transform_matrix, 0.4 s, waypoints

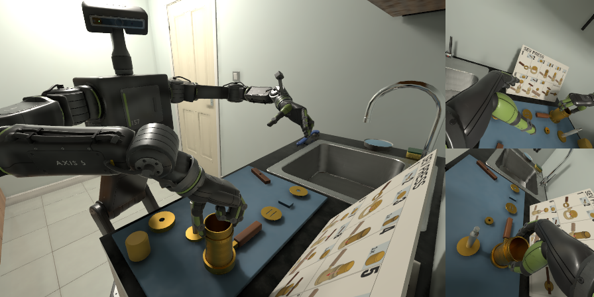R 550 -206 112, 1 0 -100, 51 86 0, 52, tips 14 12 124, 25 78 125, 7 80 125, -10 40 58, -21 40 53. L 581 169 234, -7 -90 -43, -100 7 0, 96, tips 15 12 123, 21 -106 124, 4 -106 125, -13 -107 122, -28 -104 102. Base. Camera 743 -488 420, -49 79 -37, 85 52 -3
right matrix: -0.860 0.510 0.006 0.550 0.510 0.860 0.001 -0.206 -0.005 0.004 -1.000 0.112; gripper: 0.052; thumb: 0.014 0.012 0.124; index: 0.025 0.078 0.125; middle: 0.007 0.080 0.125; ring: -0.010 0.040 0.058; little: -0.021 0.040 0.053
left matrix: -0.036 -0.997 -0.066 0.581 -0.426 0.075 -0.902 0.169 0.904 -0.004 -0.428 0.234; gripper: 0.096; thumb: 0.015 0.012 0.123; index: 0.021 -0.106 0.124; middle: 0.004 -0.106 0.125; ring: -0.013 -0.107 0.122; little: -0.028 -0.104 0.102
base: 0.000 0.000 0.000

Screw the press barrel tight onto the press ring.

right matrix: -0.419 0.908 -0.003 0.549 0.908 0.419 -0.002 -0.207 -0.001 -0.003 -1.000 0.105; gripper: 0.038; thumb: 0.017 0.035 0.120; index: 0.022 0.067 0.124; middle: 0.006 0.067 0.123; ring: -0.010 0.041 0.056; little: -0.021 0.041 0.051
left matrix: -0.035 -0.997 -0.066 0.582 -0.425 0.074 -0.902 0.169 0.905 -0.003 -0.426 0.235
base: 0.000 0.000 -0.001
